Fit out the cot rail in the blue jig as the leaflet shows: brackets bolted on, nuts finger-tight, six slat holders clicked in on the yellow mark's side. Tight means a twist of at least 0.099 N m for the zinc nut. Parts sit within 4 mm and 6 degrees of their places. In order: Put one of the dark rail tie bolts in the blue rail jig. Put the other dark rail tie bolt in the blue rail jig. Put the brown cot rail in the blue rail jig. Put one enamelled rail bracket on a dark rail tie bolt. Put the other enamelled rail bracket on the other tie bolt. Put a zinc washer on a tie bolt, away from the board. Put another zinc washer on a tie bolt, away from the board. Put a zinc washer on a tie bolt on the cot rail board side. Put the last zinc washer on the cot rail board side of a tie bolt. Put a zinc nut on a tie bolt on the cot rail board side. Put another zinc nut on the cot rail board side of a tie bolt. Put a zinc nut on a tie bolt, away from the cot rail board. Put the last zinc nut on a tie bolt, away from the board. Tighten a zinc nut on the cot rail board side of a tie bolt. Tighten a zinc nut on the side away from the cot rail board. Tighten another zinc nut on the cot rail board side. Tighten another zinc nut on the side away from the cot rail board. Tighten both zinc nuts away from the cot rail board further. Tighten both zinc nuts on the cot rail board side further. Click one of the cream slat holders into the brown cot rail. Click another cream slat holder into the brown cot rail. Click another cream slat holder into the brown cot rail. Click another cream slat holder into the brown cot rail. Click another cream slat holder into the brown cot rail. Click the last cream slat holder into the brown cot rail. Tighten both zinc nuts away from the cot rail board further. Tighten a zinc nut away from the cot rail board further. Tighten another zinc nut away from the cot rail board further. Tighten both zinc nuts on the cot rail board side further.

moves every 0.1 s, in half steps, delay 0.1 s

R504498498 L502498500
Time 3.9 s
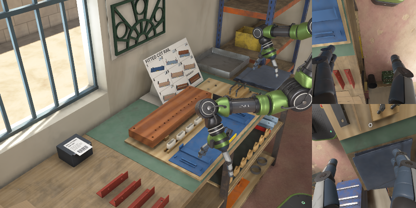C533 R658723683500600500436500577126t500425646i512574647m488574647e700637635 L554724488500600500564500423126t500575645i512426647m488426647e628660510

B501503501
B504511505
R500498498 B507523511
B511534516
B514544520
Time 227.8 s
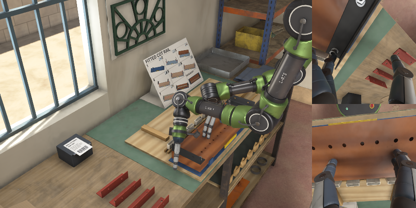C533 R565738566500600499438500421126t500425645i512574646m488574646e637659557 L517735514492599492483491402126t500575646i512397628m488426647e591664483

L493498505494550495500
L494500499494550495500
L489498495494552495500
L481498492496550496500
L471498493496550496500
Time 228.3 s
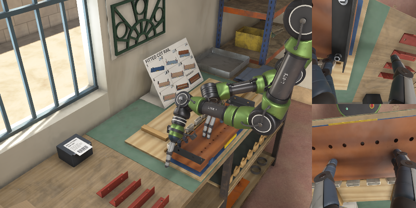C533 R565738566500600499438500421126t500425645i512574647m488574646e637659557 L515735515493599492451489414126t500575646i512397628m488422645e593665482

L464498498496548498500
Rm500494502 L472492497498526500500
Rt500506503 L491482487502488502500
L510476481503450506500
Ri500495502 L522482480505428509500
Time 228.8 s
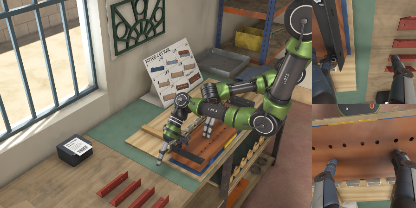C533 R565738566500600499438500421126t500425645i512574647m488574646e637659557 L511733513494599492437490423126t500575646i512397628m488417643e594665481

L529496489505420507500
Ri500495501 L532508502505420507500
L531514510504434504500
L527518511502460502500
L517516512498490500500
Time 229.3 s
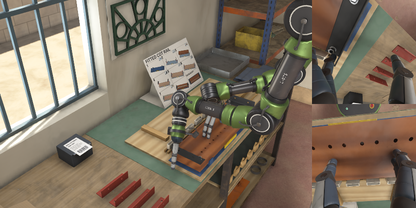C533 R565738566500600499438500421126t500424646i512573646m488574647e637659557 L516734512493599492485491401126t500575646i512397628m488426647e591665482

L505508513498518498500
Rt500507502m500495502 L496502514496536496500
Ri500497502 L495500511496548496500
L493500505494550495500
L494500499494552495500
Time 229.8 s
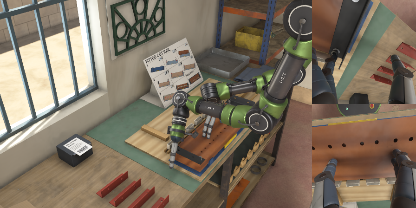C533 R565738566500600499438499421126t500425645i512574647m488574646e638659557 L515735515492599492471490405126t500575646i512397628m488426647e591664483

L489498493494552495500
L481498492496552496500
L473498493496550496500
L466498496496550498500
Rt500506503 L473492493498528500500
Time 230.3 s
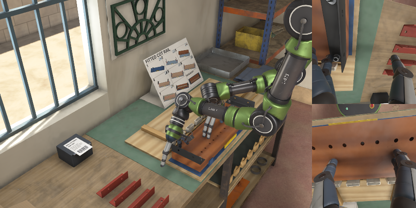C533 R565738567500600499438500422126t500426645i512574647m488574646e637659557 L512735514494599492439490421126t500575646i512397628m488419644e593665481

L492482485500490502500
L510476479504452504500
Rt500506502 L522482480505428507500
L529496489505420507500
Rt500505502i500496501 L532508502503420506500
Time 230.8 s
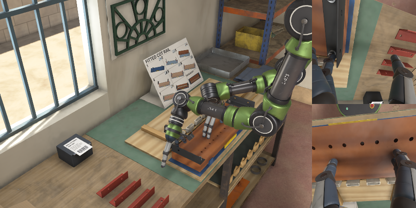C533 R565738566500600499438500421126t500425646i512574647m488574647e637659557 L512732511493599493456490411126t500575646i512397628m488425646e593665481

L531516508502436504500
Rm500495503 L527518511502460502500
L517514510500492500500
L505508513498518498500
Rm500495502 L497502512496538496500
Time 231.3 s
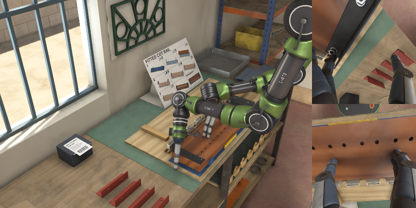C533 R565738566500600499438499422126t500425646i512573647m488574647e637659557 L517735513493599492487491401126t500575646i512397628m488427647e591664483

L495500511496546496500
Ri500497501m500495501 L493498505494550495500
L492498499496552496500
Ri500498501 L487498494496552496500
L481498492496550496500
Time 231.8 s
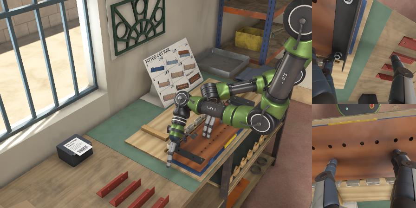C533 R565738566500600499438500422126t500425646i512573647m488574647e637659557 L515735515493599492457490410126t500575646i512397628m488422645e592665482

L473498493496550498500
L466500496496550498500
L473492493496528500500
L492482485500488502500
L510476481503452506500
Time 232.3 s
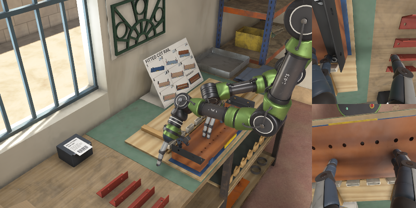C533 R565738566500600500438500422126t500425646i512574646m488574647e637659557 L510734514494599492433490427126t500575646i512397628m488417642e594665481

L522482480505428507500
L529496489503422506500
L532508500503420506500
L527512507504436504500
Rt500505502 L517508506502460502500
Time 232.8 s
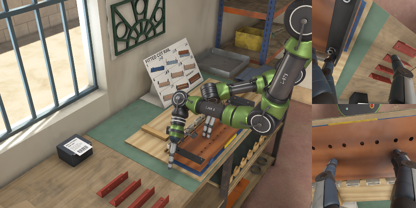C533 R565738566500600499438500422126t500425646i512574647m488574647e637659557 L515733511493599492477491403126t500575646i512397628m488426647e592665482

L508504503
hold
hold
hold
L508504503
L511510507500502500500
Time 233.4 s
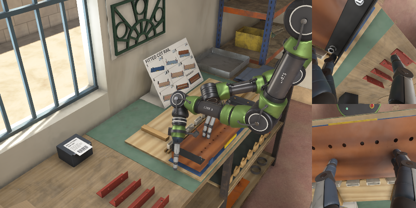C533 R565738566500600499438500422126t500425646i512574647m488574647e637659557 L517734512493599492489491401126t500575646i512397628m488426647e590664483

L507510511498516500500
Rt500505501i500498501 L498504514498530498500
L495500511496542496500
L495500507496548496500
Rt500505502 L494500501494550495500
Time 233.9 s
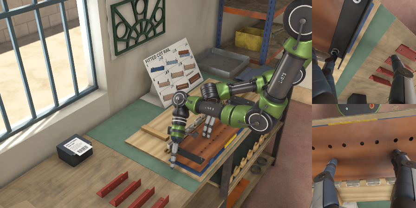C533 R565738566500600499438499421126t500425645i512574647m488574647e638659557 L516735514493599492474491404126t500575646i512397628m488427647e591664483

L492500497494552495500
L485498492496552498500
L477498491496550498500
L470498495496550498500
L466496496496542498500
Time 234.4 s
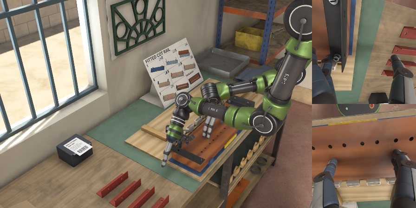C533 R565738566500600499438499422126t500425645i512574647m488574646e637659557 L513735514493599492442490419126t500575646i512397628m488420644e594665481

L481488492500508500500
Rt500505503 L500478482502468504500
L518478480503436506500
L528490485503422508500
Rt500505502 L533502496505420507500
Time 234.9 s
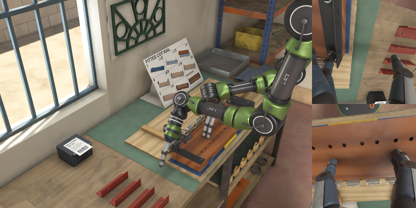C533 R565738566500600500438500422126t500425646i512574647m488574647e637659557 L512732511493599492450490414126t500575646i512397628m488425646e593665481

L534512506505426507500
L531516510504448504500
Ri500499501 L523516511500476500500
L511512511498506498500
L498506514496528496500
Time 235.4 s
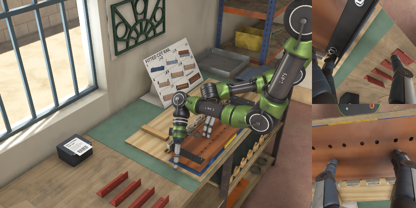C533 R565738566500600499438500422126t500425646i512574647m488574647e637659557 L517734513492599492488491401126t500575646i512397628m488426647e591664483

L495502511496542496500
L493500509496548496500
L494500501496552496500
L493500495494552495500
L485498492494552495500
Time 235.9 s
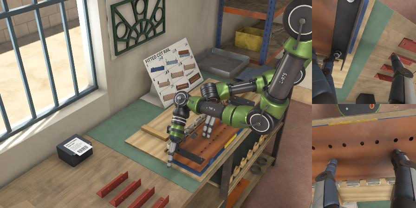C533 R565738566500600499438500422126t500425646i512574647m488574647e637659557 L515735515493599492461490409126t500575646i512397628m488423645e592665483

L477498491494550495500
Ri500498500 L468498494496550496500
Rt500504501 L466498496496544498500
L483488490500510502500
L502478482502470504500
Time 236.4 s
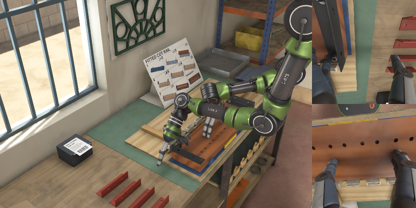C533 R565738566500600499438500422126t500425646i512574646m488574647e637659557 L510735514494600492432490427126t500575646i512397628m488417642e593665481

L519478478503436506500
L528490483503422506500
Rt500504502 L533502496503420506500
L534514506503426506500
L529516511504448504500
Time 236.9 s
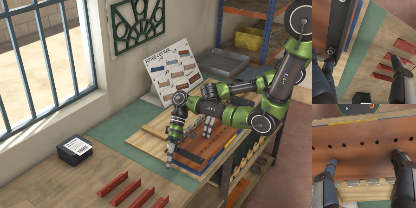C533 R565738566500600499438499422126t500425645i512574646m488574647e637659557 L514733511493599492472490404126t500575646i512397628m488426647e592665482

L523516511502476502500
L511510511500506498500
L499506512498528496500
L493502511496542496500
L493500507494548495500
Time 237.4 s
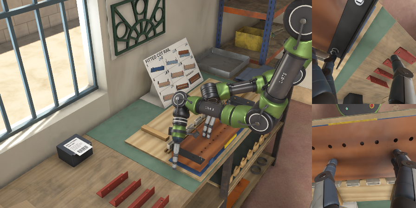C533 R565738566500600499438499422126t500425645i512574646m488574647e637659557 L516735514493599492480491402126t500575646i512397628m488425647e591664483

Ri500499501m500496502 L492498501494550495500
L491498495494552495500
L485498492496552496500
Ri500498501 L477498493496550498500
Rt500504502m500495502 L468500494496550498500
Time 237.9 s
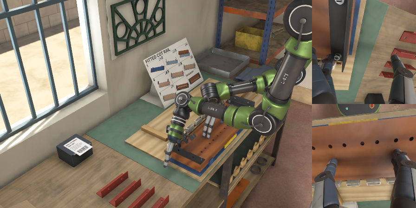C533 R565738567500600499438500422126t500425646i512574647m488574647e637659557 L514735514494599492448490415126t500575646i512397628m488421645e593665482

L466498496496542498500
L481488490498508500500
L500478482502470504500
L518478480503438506500
L530488483505424509500
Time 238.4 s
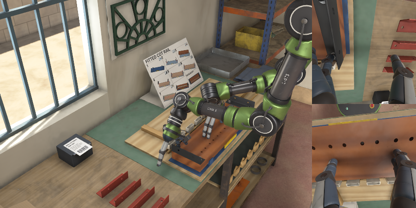C533 R565738566500600500438500422126t500425646i512574647m488574647e637659557 L510733512494599492441490420126t500575646i512397628m488423645e593665481

Ri500498501 L533502496505420507500
L534512506503426506500
L529518511502448502500
Rm500495501 L523516511500476500500
L509510511500506498500
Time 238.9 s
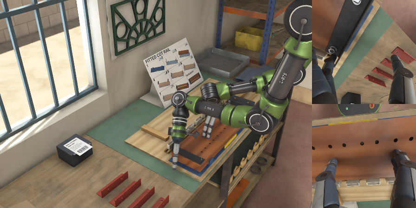C533 R565738566500600499438500422126t500425646i512574647m488574647e637659557 L517734512493599492487491401126t500575646i512397628m488426647e591664483

L499504512498528498500
L493502511496542496500
L493502507494548495500
Ri500498500m500496502 L494500503494550495500
L492500497494552495500
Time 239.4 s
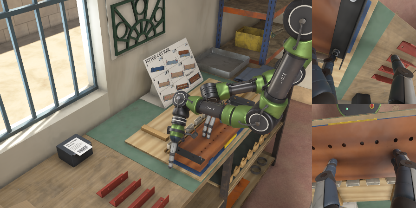C533 R565738566500600499438500421126t500425646i512574647m488574646e637659557 L515735515493599492467490406126t500575646i512397628m488423646e591664483

Rt500505501 L485498492496552496500
Rm500496502 L477498491496550496500
L468498494496550498500
L464496496496546498500
Rt500504502m500495502 L475484491498522500500
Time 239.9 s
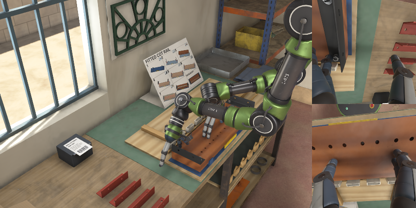C533 R565738567500600499438500422126t500425645i512574646m488575646e637659557 L511735514494599492436490424126t500575646i512397628m488419643e594665481

L486470484500496502500
Rt500503502i500497502 L493468491502480504500
Rm500495502 L493472505500476504500
Rt500504502 L490478517500478502500
L490482519500480502500
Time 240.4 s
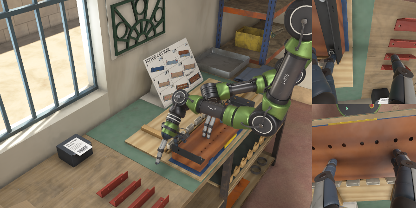C533 R565738566500600499438499422126t500425645i512574647m488574647e637659557 L508730513493599492439489421126t500575646i512397628m488426647e593665481

Ri500498501 L492488513
hold
hold
hold
L508502499502490500500
L517506496502480502500
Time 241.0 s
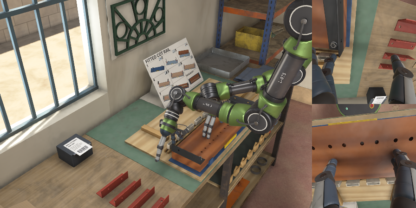C533 R565738566500600499438499422126t500425645i512574647m488574647e637659557 L507728515493599492445489417126t500575646i512397628m488426647e589664484

L527510493504466502500
L533514490504456502500
L538516488504448502500
L540518488504446502500
Ri500498500 L533524490502454502500
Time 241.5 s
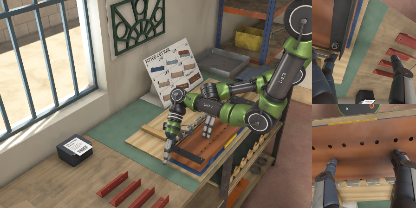C533 R565738566500600499438499422126t500425645i512574647m488574647e637659557 L512730514493599492467491406126t500575646i512397628m488426647e590664483

L527528493502466502500
L522524499
Rt500505502 L520516504500494500500
L509508511498514498500
Rm500496501 L498502514496530496500
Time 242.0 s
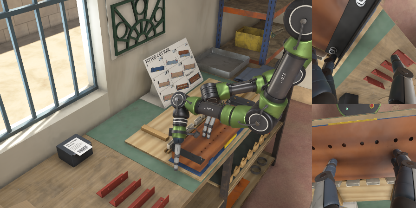C533 R565738566500600499438500422126t500425645i512574646m488574647e637659557 L517735513493599492490492401126t500575646i512397628m488426647e590664483

L495502511496544496500
L493498507496548496500
L492498501496550496500
Rm500496502 L490498497496550496500
Ri500498502 L483498494496550498500
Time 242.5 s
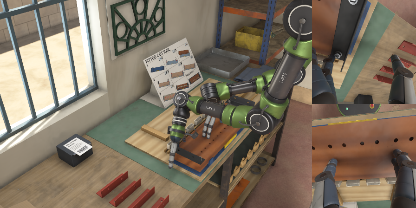C533 R565738566500600500438500422126t500425646i512574646m488574646e637659557 L516735515494600492464491407126t500575646i512397628m488423645e592665483

L475498493496550498500
L468498496496548498500
L466498496496542498500
L483490490500508500500
Ri500497501 L502484482502468504500
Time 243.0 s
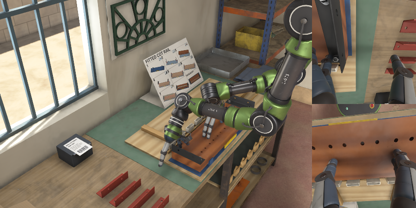C533 R565738567500600499438500422126t500425646i512575647m488574646e637659557 L511735514494600492434490425126t500575646i512397628m488419644e593665481

Rt500504501m500495502 L518484482503436506500
L528492485503422508500
L532502498503420506500
L534512506503424506500
Rt500504502i500497500 L529514509504448504500
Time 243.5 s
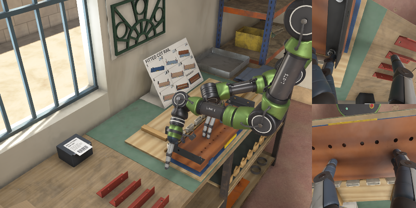C533 R565738566500600499438499422126t500425645i512574647m488574647e637659557 L514733511493599492467491406126t500575646i512397628m488426647e592665482

L523514511
L511508511498506498500
L498502514496528496500
Ri500498501 L495500511497544494500
L493500509496550496500
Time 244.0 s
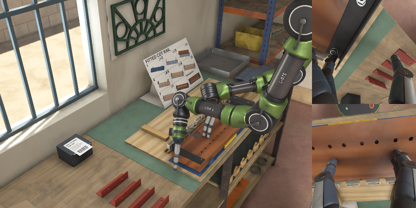C533 R565738566500600499438499422126t500424645i512573646m488574647e638659557 L517735514493599492484491402126t500575646i512397628m488427647e590664483

L494500501494552495500
L492498497494552495500
Rm500496502 L485498492496550496500
L475498493496550498500
Ri500498502 L468498496496548498500
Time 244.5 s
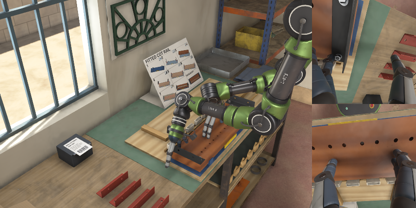C533 R565738566500600499438500422126t500425645i512574646m488574647e637659557 L515735515494600492451490413126t500575646i512397628m488423645e593665482

L466496498496542498500
Rt500504502 L483490490500508500500
L502484482502468504500
Ri500497501 L518484480503436506500
Rt500504502m500496501 L528492485503422506500
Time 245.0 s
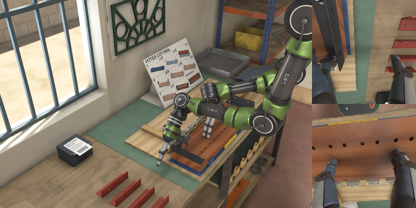C533 R565738567500600499438500422126t500425646i512574647m488574647e637659557 L511734513494600492437490423126t500575646i512397628m488419644e593665481

Rm500496501 L533504496505420507500
L534512506503426506500
L529514509502448504500
Ri500498500 L523512511500474502500
L511508513498506498500
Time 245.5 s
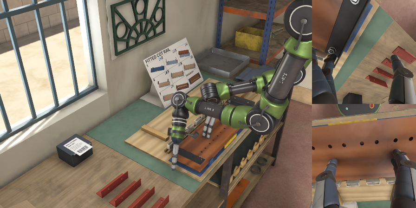C533 R565738566500600499438500422126t500425646i512574647m488574647e637659557 L517734512493599492486491401126t500575646i512397628m488426647e591664483

L498502514498528496500
L495500511496544496500
L495500509496550496500
L494500503494552495500
L492498497494552495500
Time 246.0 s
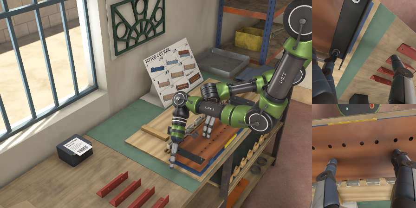C533 R565738566500600499438500422126t500425646i512574646m488574647e637659557 L516735515493599492471491405126t500575646i512397628m488424646e591664483

Rt500505501i500498501 L483498492496550496500
L477498493496550496500
L468498496496548498500
L466498496496542498500
L481490490500508502500
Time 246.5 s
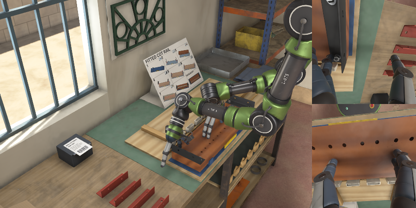C533 R565738567500600500438500422126t500425645i512574646m488574646e637659557 L512735514494600492439490421126t500575646i512397628m488420644e593665481

Rt500504502i500497502 L502484482502468504500
L520484480503436506500
L530492485503422506500
L533504496505420507500
Rm500496502 L532512506503426506500
